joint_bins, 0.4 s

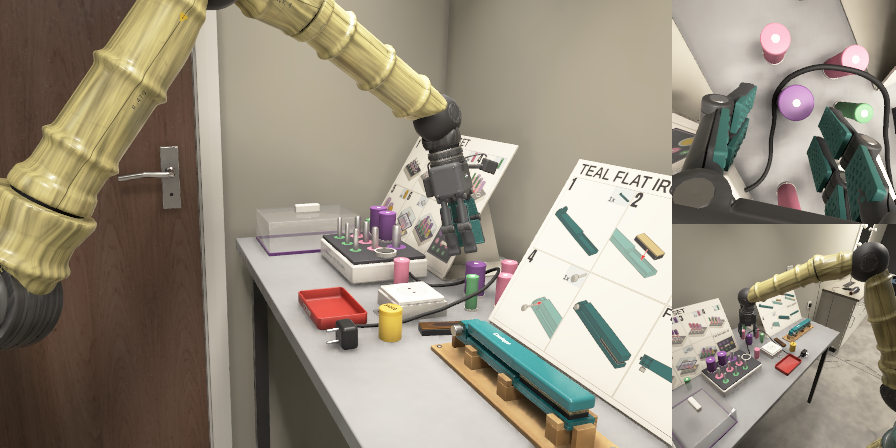R joints 161 25 -42 91 -23 -52 -111, 530 -829 950, -7 -27 -96, -97 23 1, 59. Torso joints 410. Camera -579 -791 1240, 96 18 -23, 18 -98 1

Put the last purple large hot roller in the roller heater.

129 127 121 132 129 139 112 135 128
